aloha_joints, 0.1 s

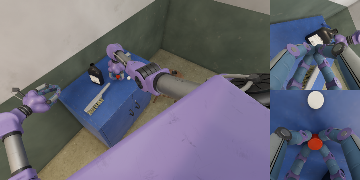R joints 48 6 27 28 -85 -76, 733 -332 19, 7 -1 -100, -10 99 -2, 29, tips 0 -24 179, 24 0 179, 0 25 179, -25 0 179. L joints 14 3 82 85 -70 139, 709 77 203, 55 -76 -34, 34 -17 93, 7, tips 0 12 179, 10 -1 178, 1 -15 179, -9 -2 178. Camera 79 -41 839, 47 -33 -82, -57 -82 0
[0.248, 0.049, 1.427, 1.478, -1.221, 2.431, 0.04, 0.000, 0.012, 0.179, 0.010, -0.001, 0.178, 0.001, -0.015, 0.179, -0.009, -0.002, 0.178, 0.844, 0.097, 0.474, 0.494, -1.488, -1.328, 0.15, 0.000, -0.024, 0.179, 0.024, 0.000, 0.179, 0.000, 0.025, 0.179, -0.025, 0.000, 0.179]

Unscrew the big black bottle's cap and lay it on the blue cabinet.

[0.248, 0.049, 1.427, 1.478, -1.221, 2.431, 0.14, 0.000, 0.029, 0.180, 0.028, 0.000, 0.180, 0.001, -0.030, 0.180, -0.028, -0.002, 0.180, 0.841, 0.097, 0.479, 0.494, -1.489, -1.327, 0.08, 0.000, -0.025, 0.179, 0.023, 0.000, 0.179, 0.000, 0.024, 0.179, -0.024, 0.000, 0.179]
